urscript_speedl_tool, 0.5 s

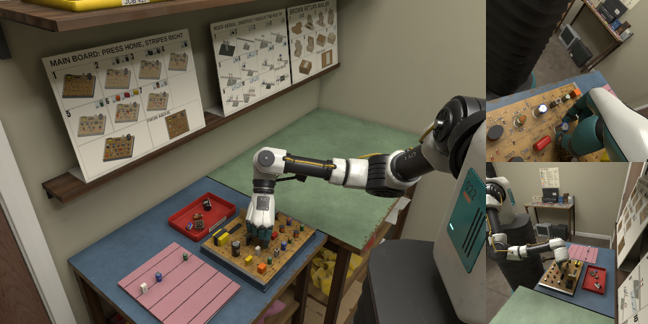R 68 713 753, 0 100 -1, -12 -1 -99, 7, tips 17 31 124, 16 62 126, 7 45 62, -10 43 56, -22 42 51. Base. Camera 735, 0 52 86, 100 -1 0

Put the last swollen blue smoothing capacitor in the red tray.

speedl(in_tool([0.033, -0.052, -0.058, 0.00, 0.00, 0.02]), a=5)
rq_move(217)
set_thumb([-0.002, -0.005, 0.000])
set_index([-0.002, 0.008, 0.000])
set_middle([-0.002, 0.001, 0.013])
set_ring([0.000, -0.005, 0.016])
set_little([0.001, -0.004, 0.013])
set_base([0.000, 0.000, 0.000])
